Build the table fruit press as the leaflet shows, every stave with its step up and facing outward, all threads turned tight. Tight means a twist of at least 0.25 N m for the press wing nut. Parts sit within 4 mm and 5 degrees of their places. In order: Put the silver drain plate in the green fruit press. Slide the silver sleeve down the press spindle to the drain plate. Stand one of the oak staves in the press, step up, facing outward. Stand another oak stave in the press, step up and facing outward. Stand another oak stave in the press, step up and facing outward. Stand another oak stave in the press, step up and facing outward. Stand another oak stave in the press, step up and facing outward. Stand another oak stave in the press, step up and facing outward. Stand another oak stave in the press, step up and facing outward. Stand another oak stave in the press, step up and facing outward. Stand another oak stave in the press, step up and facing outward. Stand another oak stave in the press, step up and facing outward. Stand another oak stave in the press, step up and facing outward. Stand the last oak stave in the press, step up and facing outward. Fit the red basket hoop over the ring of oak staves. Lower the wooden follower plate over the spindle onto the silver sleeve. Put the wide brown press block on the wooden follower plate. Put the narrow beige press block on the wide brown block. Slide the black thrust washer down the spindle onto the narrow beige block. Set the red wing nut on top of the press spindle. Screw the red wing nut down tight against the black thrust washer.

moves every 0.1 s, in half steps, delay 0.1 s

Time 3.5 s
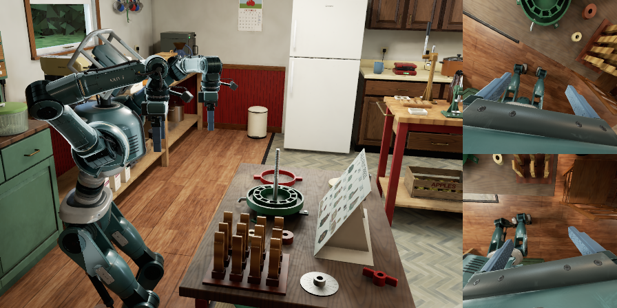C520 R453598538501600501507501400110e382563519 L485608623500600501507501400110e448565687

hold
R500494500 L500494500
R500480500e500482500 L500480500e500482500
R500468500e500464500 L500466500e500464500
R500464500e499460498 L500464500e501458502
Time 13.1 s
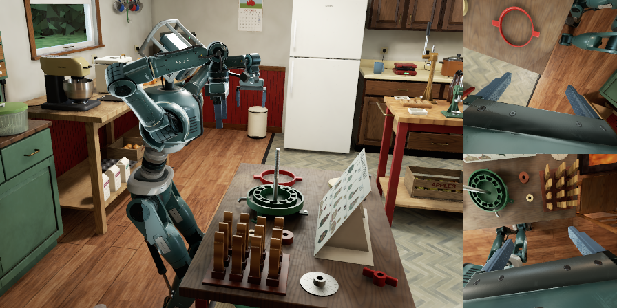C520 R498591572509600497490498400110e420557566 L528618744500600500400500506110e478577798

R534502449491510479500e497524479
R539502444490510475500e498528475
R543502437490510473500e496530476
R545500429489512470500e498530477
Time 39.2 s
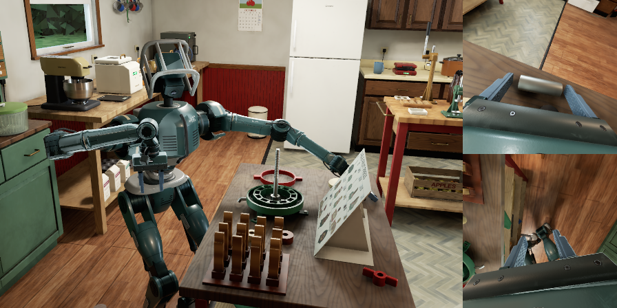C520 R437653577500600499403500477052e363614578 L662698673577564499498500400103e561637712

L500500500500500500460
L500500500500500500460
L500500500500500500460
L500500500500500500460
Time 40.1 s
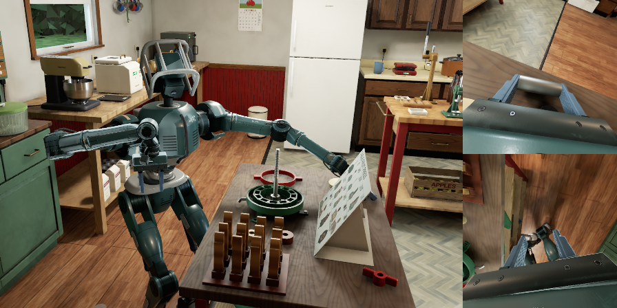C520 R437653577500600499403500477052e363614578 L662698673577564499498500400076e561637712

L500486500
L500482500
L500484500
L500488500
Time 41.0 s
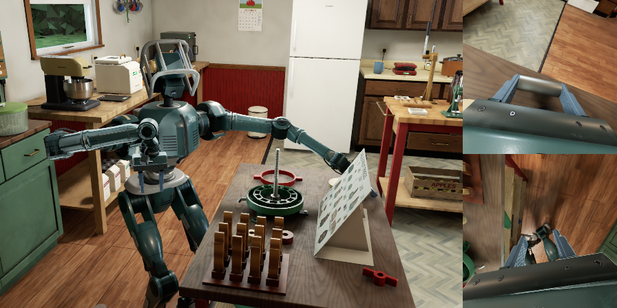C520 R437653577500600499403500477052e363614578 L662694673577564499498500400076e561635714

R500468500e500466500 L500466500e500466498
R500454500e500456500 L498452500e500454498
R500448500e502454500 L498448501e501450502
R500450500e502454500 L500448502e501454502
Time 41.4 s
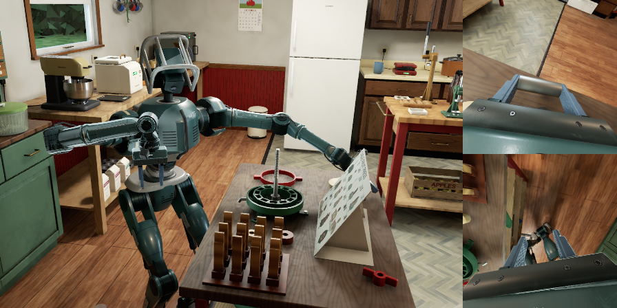C520 R437647577501600499403500477052e363608578 L662688673577564499498500400076e561628714

R498454500e500456500 L500452500e500456500
R498456500e500456500 L500456500e500456498
R500464500e498458500 L500464500e499460496
R500480500e498470500 L500480500e500474494
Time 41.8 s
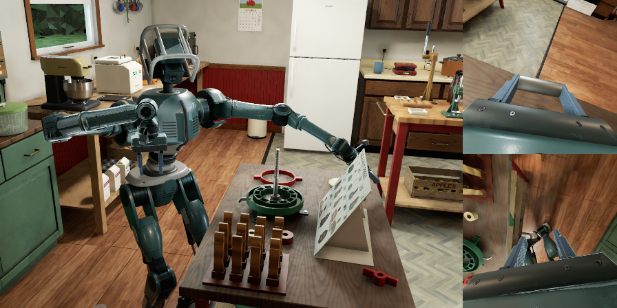C520 R437636577500600499403500477052e363598578 L663677673577564499498500400076e561618714

Le501494496
hold
hold
hold
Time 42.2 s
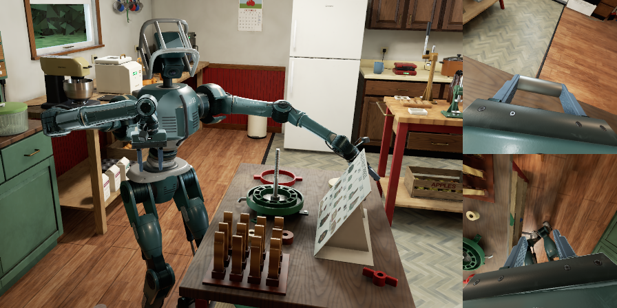C520 R437634577500600499403500477052e363594578 L663675673577564499498500400076e561615713

hold
L484502500501502504500
L465508501500504510500
L439518505500510516500
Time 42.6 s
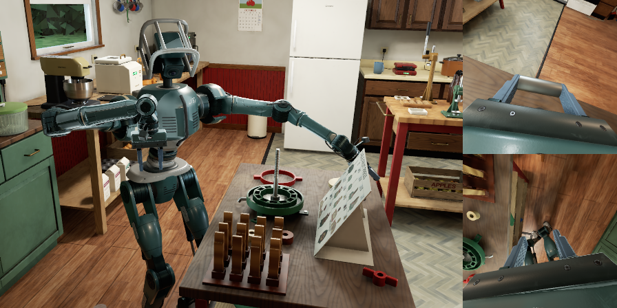C520 R437634577500600499403500477052e363594578 L661675673576565499498500400076e561614715

L418526506502514523500
L403530507504516526500
L398532505503516528500
L395534507503516530500
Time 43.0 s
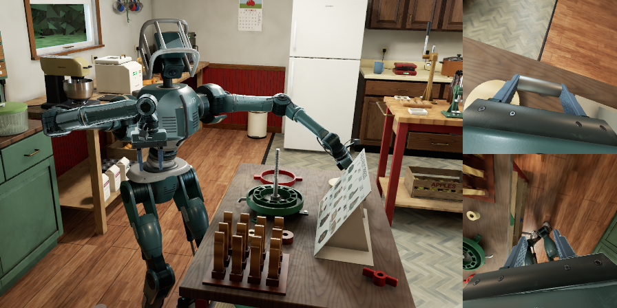C520 R437634577500600499403500477052e363594578 L645680674564576493489500401076e561610729

L395532507505516530500
L393532508507518529500
L393532508507518529500
L397532509507516529500e493496527
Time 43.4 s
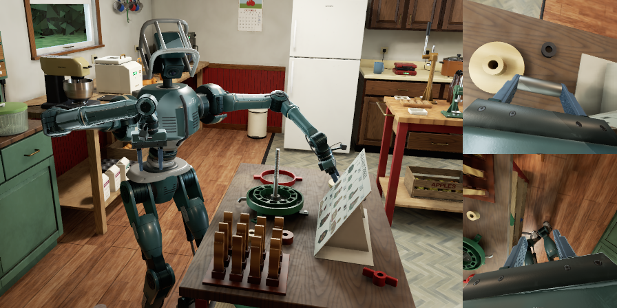C520 R437634577500600499403500477052e363594578 L622688676546588489476500403076e559609740

L403532509508514527500e495496519
L424528506507512520500
L447526505505508514500
L472522503502504509500
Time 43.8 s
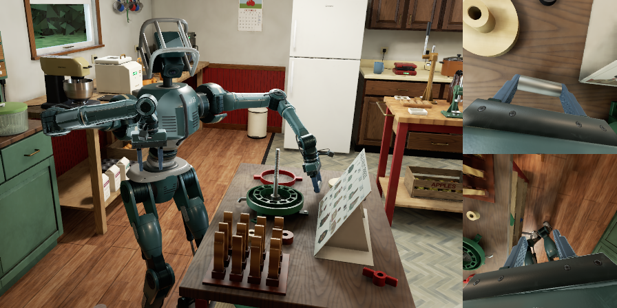C520 R437634577500600499403500477052e363594578 L602694678528596490466500406076e558609745

L491518502
L498512500
L500506498
hold
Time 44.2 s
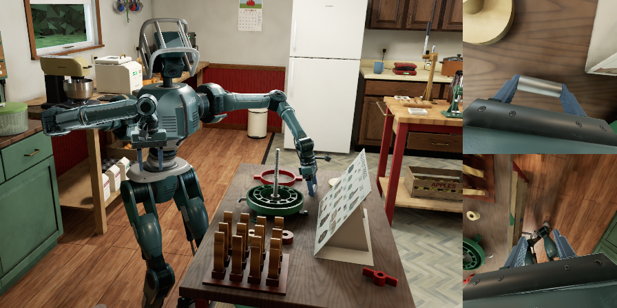C520 R437634577500600499403500477052e363594578 L598698678524597491464500407076e558610744

L500500500500500500518
hold
hold
hold
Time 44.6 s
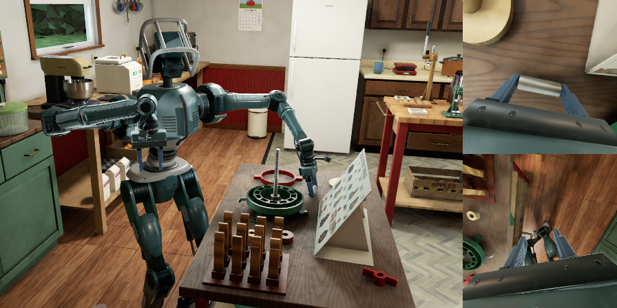C520 R437634577500600499403500477052e363594578 L598699678524597491464500407086e558610744

hold
L498492501
L495482503
L493468504500498500500
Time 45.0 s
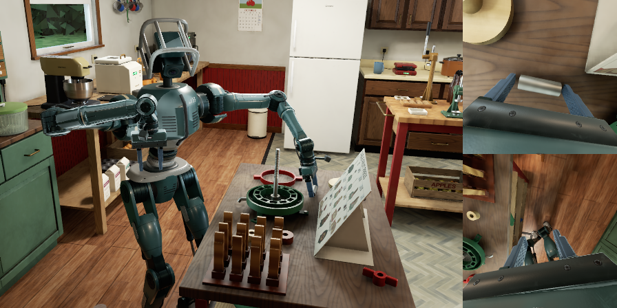C520 R437634577500600499403500477052e363594578 L598698678524597491464500407094e558610744

L490460506501494504500
L493466511503482511500
L497478514505468520460
L500492516505454530460
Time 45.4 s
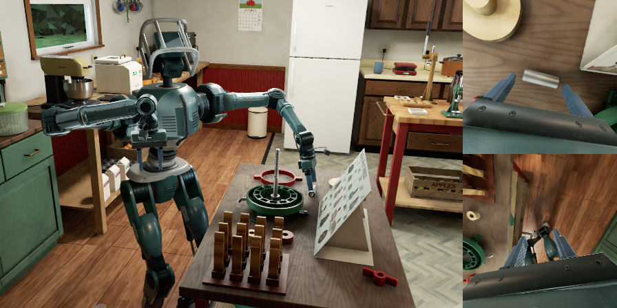C520 R437634577500600499403500477052e363594578 L596691680521598493471499404094e557608747

L500498516502446533460
L500502516499442535500
L502502515497442536500
L503502513493442535500e505506487
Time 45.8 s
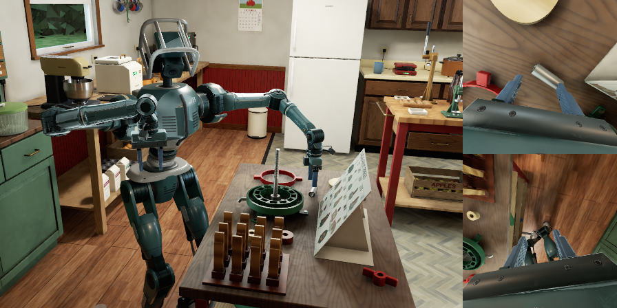C520 R437634577500600499403500477052e363594578 L596690683498600499510499401066e559609743

L504502509487442534500e501508496
L506500508483442533500e499510504
L506500510480442530500
L508500508477442527500
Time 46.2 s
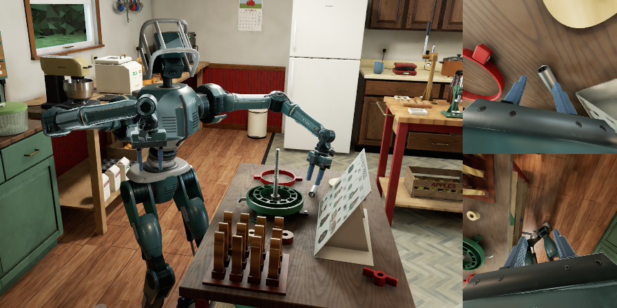C520 R437634577501600499403500477052e363594578 L597690686475596484552499415053e559611742

L511498507475442527500
L513498505474444522500
L513498505473448518500
L510498502478462513500
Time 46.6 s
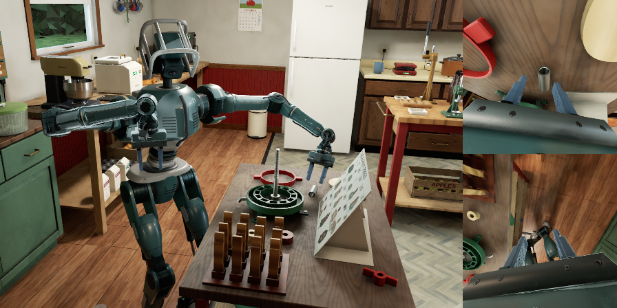C520 R437633577501600499403500477052e363595578 L599690687471585455584500445053e557614748

L506498501486476507500
L502500500493488502500
hold
L500500500
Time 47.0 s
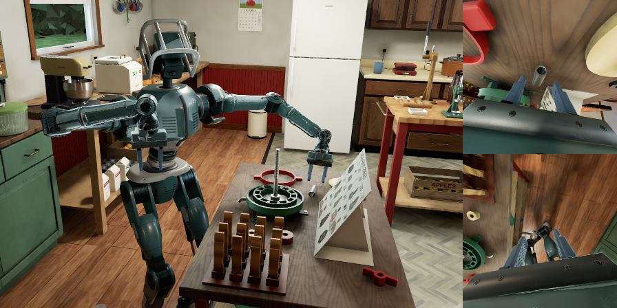C520 R437634577500600499403500477052e363595578 L601689688477577440593500464053e554615753

hold
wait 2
L497506495
L494514490
L492524483
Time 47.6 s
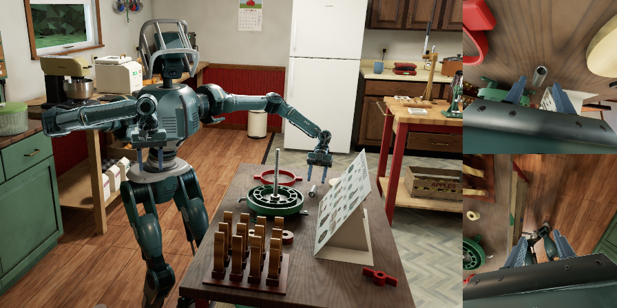C520 R437634577500600499403500477052e363595578 L600690687477577440593500464053e554615753

L491530477
L492530475
L493526480
L495518486
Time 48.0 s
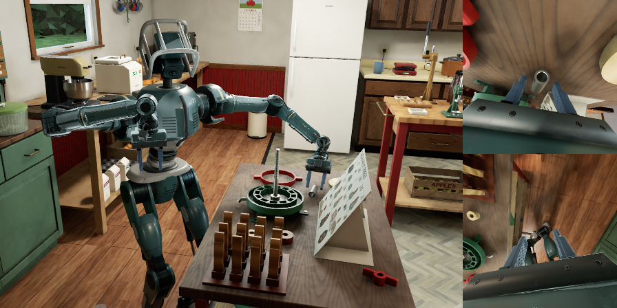C520 R437634577500600499403500477052e363595578 L599696682477577440593500464053e556617750

L498510491500500500460
L499504496500500500460
L498502500500500500460
L500500500500500500460
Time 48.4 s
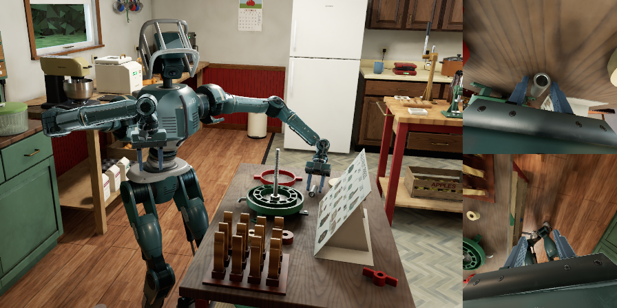C520 R437634577500600499403500477052e363595578 L598698681477577440593500464040e556618748

L500500500500500500465
L500500500
L500498500
L500492500
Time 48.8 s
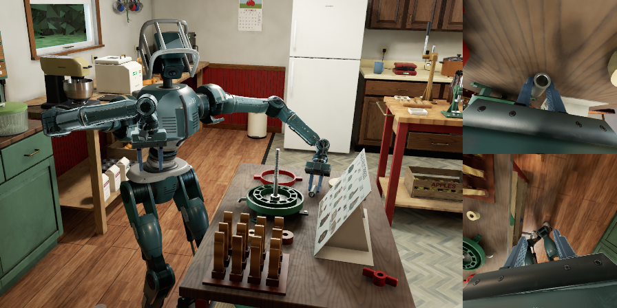C520 R437634577500600499403500477052e363595578 L598699681477577440593500464027e556618748

L498480500
L493462494505504497500
L483444487512510493500
L467428477523522489500e500458510
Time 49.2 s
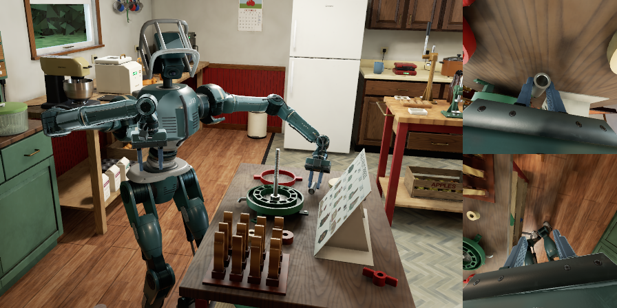C520 R437633577500600499403500477052e363595578 L597693680477579443592500462027e556616750

L454418468533530484500
L448412460536534478500
L446410460537536474500
L448406460536536470500
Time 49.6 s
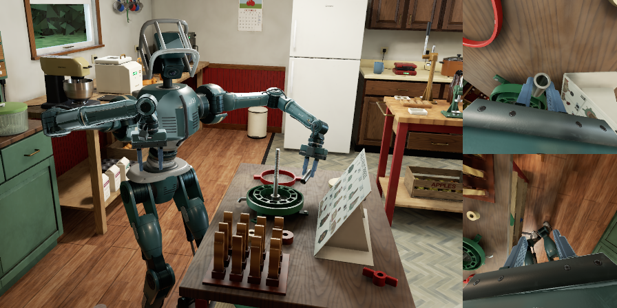C520 R437634577500600499403500477052e363594578 L587675673479593469581499442027e556608750

L449406458535536468500
L449406456533536467500
L450406454532536465500e509442432
L452404455528536464500e502434426
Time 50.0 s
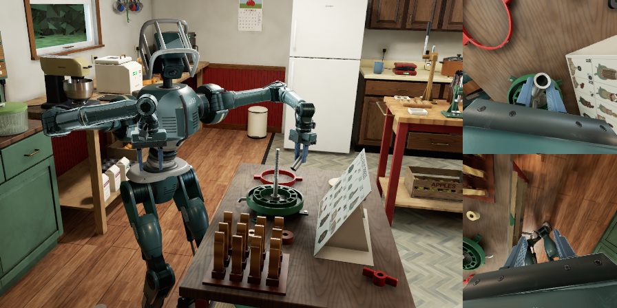C520 R437634577500600499403500477052e363594578 L576655664500600498562499422027e559599740

L452404453526536461500e494432424
L452404453522536460500e486432424
L453402449519538457500
L454408447516538454500
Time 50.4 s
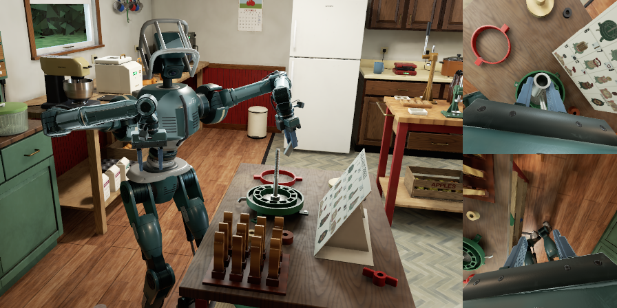C520 R437634577500600499403500477052e363594578 L566633654531594512538499408027e558584724

L450416444514538454500e457420433
L450438444510536453500e450424436
L452462445507536454500e455448439
L462484455503528464500
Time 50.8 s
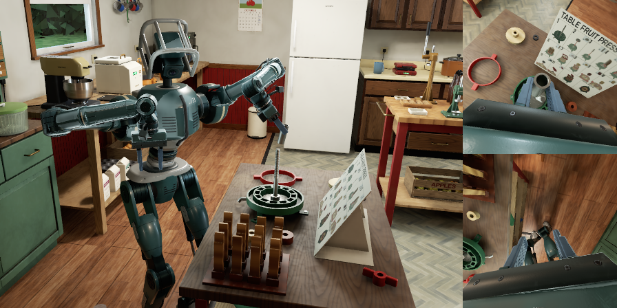C520 R437634577500600499403500477052e363594578 L555618642565575506510499401027e549568709

L476494471502518476500
L489498487501510488500
hold
hold
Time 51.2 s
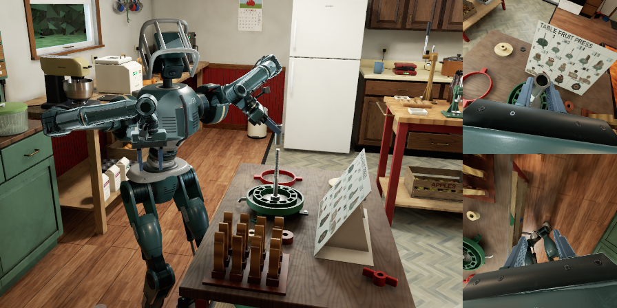C520 R437634577500600499403500477052e363594578 L551616636577564498498500400027e544564701

L500500500
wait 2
L500504500
L502510500
L502516500
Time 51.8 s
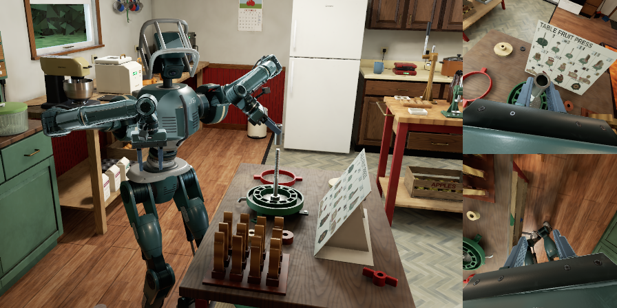C520 R437634577500600499403500477052e363594578 L551617636576564498498500400027e544564701

L502522500
L502528500
L502530500
L500528500
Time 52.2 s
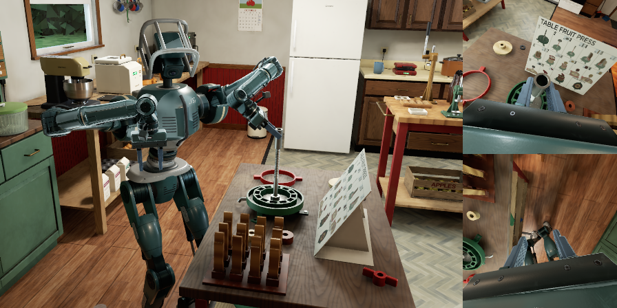C520 R437634577500600499403500477052e363594578 L551622636577564498498500400027e545566700

L498530500
L498538500
L500544500
L500554500
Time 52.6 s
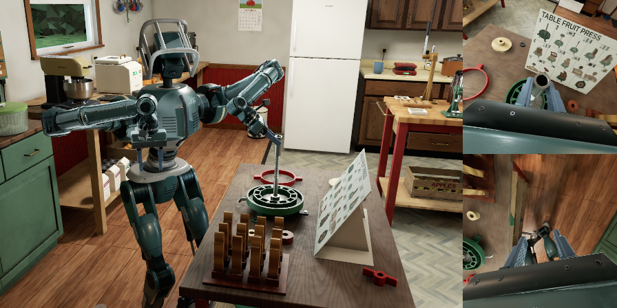C520 R437634577500600499403500477052e363594578 L551629636577564498498500400027e546569697

L500560500
L500564500
L500566500
L498566500
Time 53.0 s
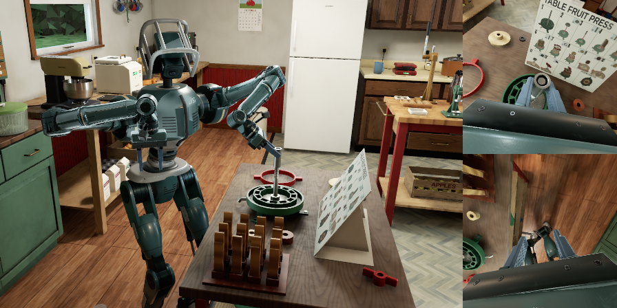C520 R437634577500600499403500477052e363594578 L551642636577564498498500400027e548575693

L499566498
L500566500e501530473
L500564500
L500562500
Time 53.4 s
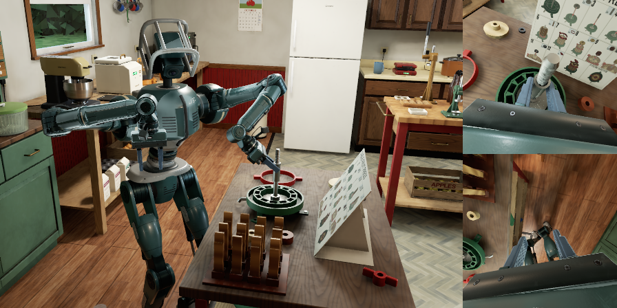C520 R437633577500600499403500477052e363594578 L551657636577564498498500400027e549582687

L500556498
L499544498
L499532498
L500520500
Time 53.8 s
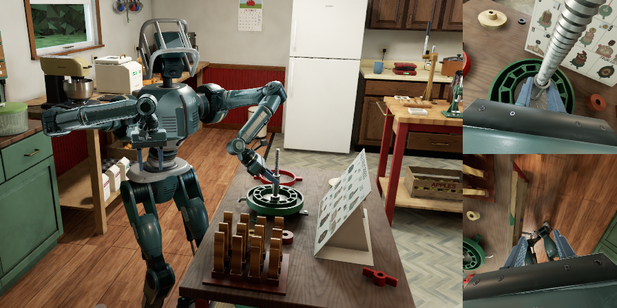C520 R437634577500600499403500477052e363594578 L551669636577564498498500400027e549590683

L500510500
hold
hold
L500500500
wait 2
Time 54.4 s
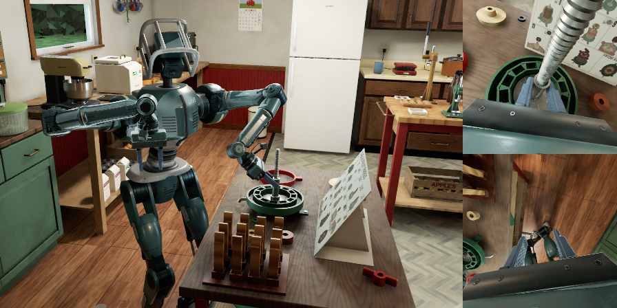C520 R437634577500600499403500477052e363594578 L551671636577564498498500400027e549591682

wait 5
L500500500500500500517
hold
hold
hold
R500500500500500500479
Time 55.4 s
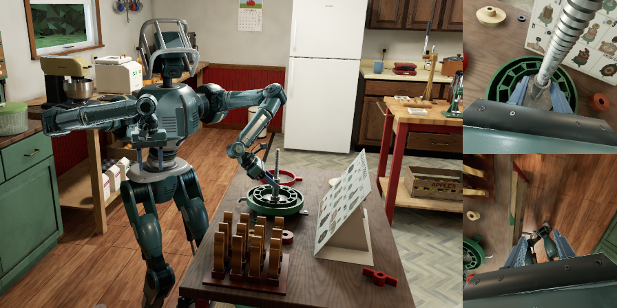C520 R437634577500600499403500477052e363594578 L551671636577564498498500400044e549591682

R501502496500506500500 L496498499
R503504488500518500500 L490494500
R504510476500534500500 L475482500
R505514464500552500500 L460468502
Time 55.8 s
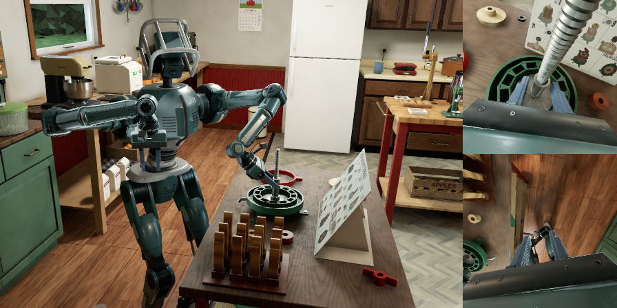C520 R437634576500600499402500483033e363594578 L550671636577564498498500400044e549591682

R506518458502566500500 L454452511500500508500
R507520454502572500500 L460442527501500519500
R507520454500572500500 L481438551502500533500
R508520452500574500500e509496496 L504436573500498549500
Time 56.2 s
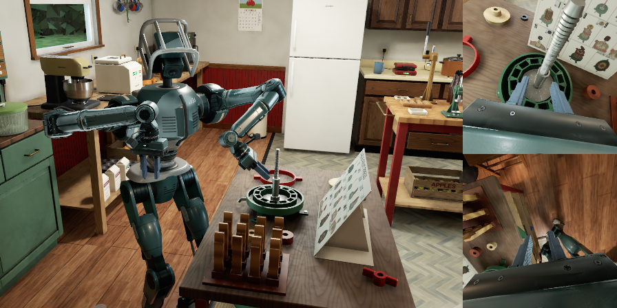C520 R439638567500600500404500528031e365595577 L541661639572569498497500400044e549585685

R508518452500574498500 L515432586501498560500
R507516454498572500500 L518432591501500562500
R506520452500572500500 L519432589501500562500
R506520450500574500500 L518432585501500560500
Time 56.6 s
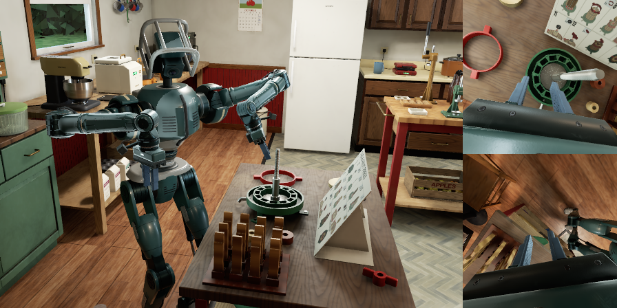C520 R440642557500600500434500575031e368595575 L543646656539592499498500400044e557582722

R508520452500574500500 L513442569502500550500
R508520452500574498500e518496494 L511460548501500535500
R506520452500572498500 L506480526501500519500
R508518452498572500500 L502492509
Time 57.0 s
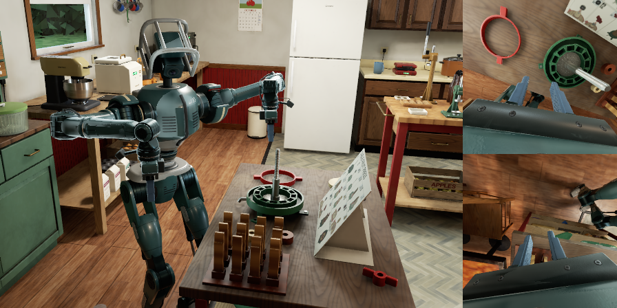C520 R442647547500600501484499599031e372595574 L546634671503600499498499400044e555589745

R508520452500574500500 L501498502
R508518451500574500500
R505518454500570500500
R507518456498568500500
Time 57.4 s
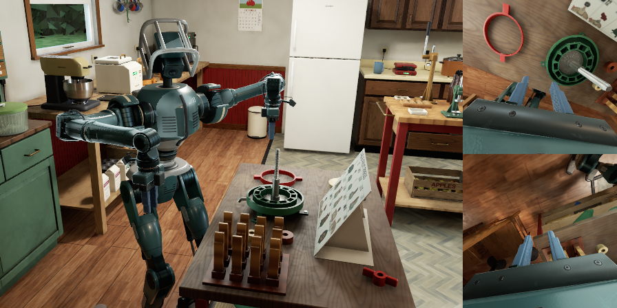C520 R444651536500600501539499592031e377596572 L546633672500600500498500400044e555590746

R505516464499556498500
R504510474499538498500e515494498
R501504486500522500500e511494499
hold
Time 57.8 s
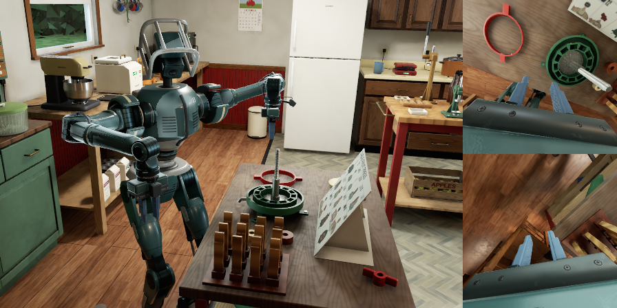C520 R445654528500600500573500569031e382596571 L546633672500600500498500400044e555590746

hold
hold
B500499504
B502497513
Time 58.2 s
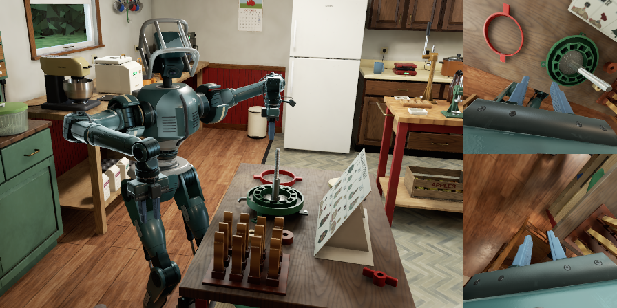C520 R445654528500600500575500566031e383596570 L546633672500600500498500400044e555590746

B503494525
B505492538
B506489550
R502500500 B507487559
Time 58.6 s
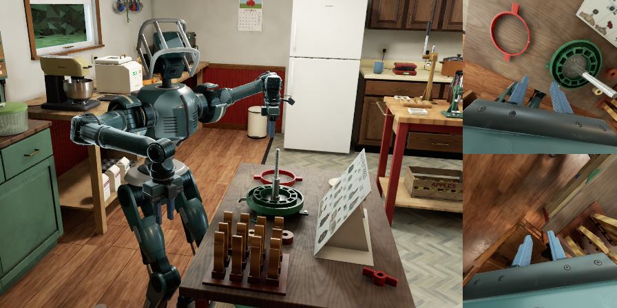C520 R459654527500600500569500573031e390596565 L547633680500600500507500400044e550590752

B508486566
B509485571
B510484575
B510484575
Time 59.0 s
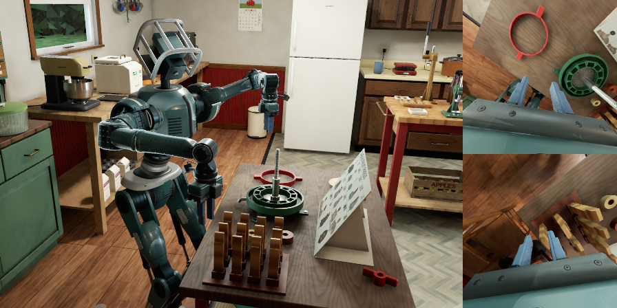C520 R491654529500600500552500585031e415596552 L545633696500600500527500404044e534590768

B509484573
B508485569
B508487563
B507488554
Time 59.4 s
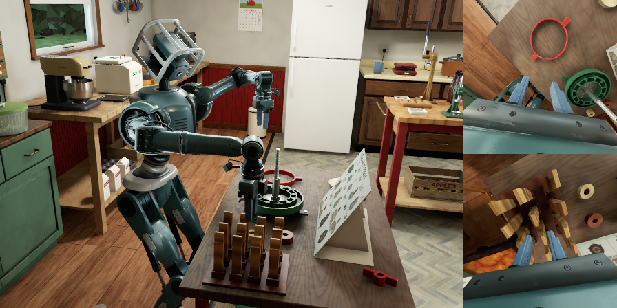C520 R523654537500600500533500595031e444596544 L539633713500600500547500412044e513590780

B505490545
B504493533
B503496521
hold
